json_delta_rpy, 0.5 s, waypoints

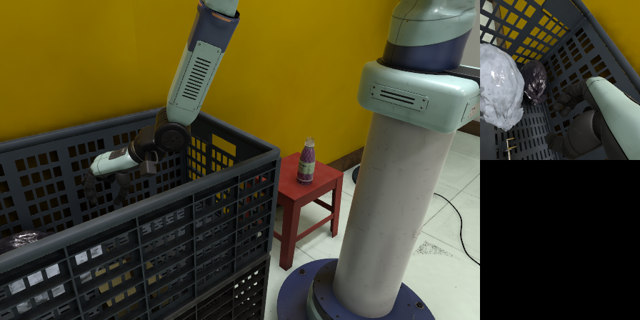R 407 540 479, 23 12 -97, 59 77 23, 32, tips 15 23 124, 24 71 125, 6 70 125, -10 40 66, -21 39 59. Camera -275 765 937, 65 -60 -47, -66 -75 4

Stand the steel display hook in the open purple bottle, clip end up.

{"arm": {"position": {"x": -8.1, "y": 4.8, "z": -57.3}, "rotation": {"roll": -18.5, "pitch": -4.0, "yaw": 33.7}, "thumb": {"thumb_x": 0.1, "thumb_y": -0.1, "thumb_z": 0.0}, "index": {"index_x": 0.0, "index_y": 0.1, "index_z": 0.5}, "middle": {"middle_x": 0.0, "middle_y": 0.2, "middle_z": 0.1}, "ring": {"ring_x": -0.1, "ring_y": 0.1, "ring_z": 0.6}, "little": {"little_x": 0.6, "little_y": 0.0, "little_z": 0.1}}}
